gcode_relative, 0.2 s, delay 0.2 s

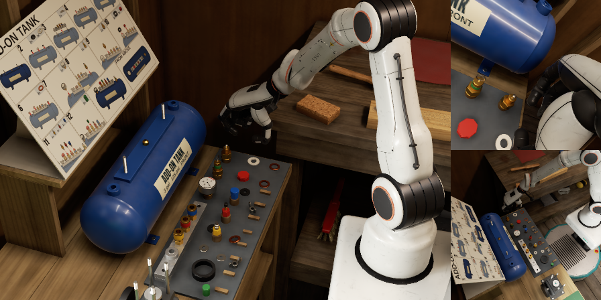R 481 -390 91, 0 0 -100, 96 -29 -1, 25, tips 24 34 155, 24 99 156, 8 61 106, -14 57 94, -30 56 85. Base. Camera 187 1088 1263, 18 -76 -63, -97 -24 1

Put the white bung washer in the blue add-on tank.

G91 G1 X-5.4 Y-0.2 Z-9.3 A0.0 B0.0 C0.0 S25.2
